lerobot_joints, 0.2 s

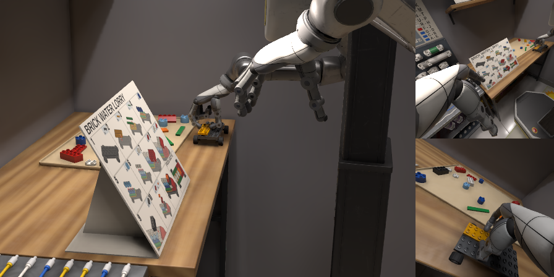R joints -25 28 -11 123 19 -52 14, 384 -334 44, 1 11 -99, 100 9 2, 13, tips 16 29 123, 18 70 124, 7 48 72, -11 45 64. L joints -56 20 83 136 117 -103 -27, 30 500 345, -7 -33 -94, -98 19 0, 104, tips 9 10 133, 25 -112 135, 6 -113 135, -11 -113 131. Torso joints 873. Base. Camera -87 1430 578, 24 -92 -30, -97 -26 2
{"right_j1.pos": -25.5, "right_j2.pos": 27.8, "right_j3.pos": -11.3, "right_j4.pos": 122.7, "right_j5.pos": 18.8, "right_j6.pos": -51.7, "right_j7.pos": 14.1, "right_grip.pos": 13, "right_thumb_x.pos": 16.2, "right_thumb_y.pos": 29.5, "right_thumb_z.pos": 122.8, "right_index_x.pos": 18.1, "right_index_y.pos": 70.0, "right_index_z.pos": 123.9, "right_middle_x.pos": 6.9, "right_middle_y.pos": 47.7, "right_middle_z.pos": 71.8, "right_ring_x.pos": -10.9, "right_ring_y.pos": 45.2, "right_ring_z.pos": 64.3, "left_j1.pos": -56.4, "left_j2.pos": 19.8, "left_j3.pos": 83.3, "left_j4.pos": 135.5, "left_j5.pos": 117.2, "left_j6.pos": -103.4, "left_j7.pos": -26.8, "left_grip.pos": 100, "left_thumb_x.pos": 8.8, "left_thumb_y.pos": 9.9, "left_thumb_z.pos": 133.1, "left_index_x.pos": 24.9, "left_index_y.pos": -112.5, "left_index_z.pos": 134.8, "left_middle_x.pos": 6.5, "left_middle_y.pos": -112.6, "left_middle_z.pos": 135.3, "left_ring_x.pos": -11.4, "left_ring_y.pos": -113.2, "left_ring_z.pos": 131.3, "t1.pos": 872.5, "forward.pos": 0.0, "left.pos": 0.0, "turn_left.pos": 0.0}

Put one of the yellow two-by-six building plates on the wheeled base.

{"right_j1.pos": -25.3, "right_j2.pos": 27.7, "right_j3.pos": -11.4, "right_j4.pos": 122.2, "right_j5.pos": 18.7, "right_j6.pos": -51.4, "right_j7.pos": 14.0, "right_grip.pos": 0, "right_thumb_x.pos": 15.2, "right_thumb_y.pos": 34.5, "right_thumb_z.pos": 121.6, "right_index_x.pos": 18.8, "right_index_y.pos": 65.4, "right_index_z.pos": 122.1, "right_middle_x.pos": 6.9, "right_middle_y.pos": 47.7, "right_middle_z.pos": 71.9, "right_ring_x.pos": -10.9, "right_ring_y.pos": 45.6, "right_ring_z.pos": 63.7, "left_j1.pos": -56.4, "left_j2.pos": 19.8, "left_j3.pos": 83.3, "left_j4.pos": 135.6, "left_j5.pos": 117.2, "left_j6.pos": -103.4, "left_j7.pos": -26.7, "left_grip.pos": 100, "left_thumb_x.pos": 8.8, "left_thumb_y.pos": 9.9, "left_thumb_z.pos": 133.1, "left_index_x.pos": 24.9, "left_index_y.pos": -112.5, "left_index_z.pos": 134.8, "left_middle_x.pos": 6.5, "left_middle_y.pos": -112.6, "left_middle_z.pos": 135.3, "left_ring_x.pos": -11.4, "left_ring_y.pos": -113.2, "left_ring_z.pos": 131.3, "t1.pos": 872.5, "forward.pos": 0.0, "left.pos": 0.0, "turn_left.pos": 0.0}
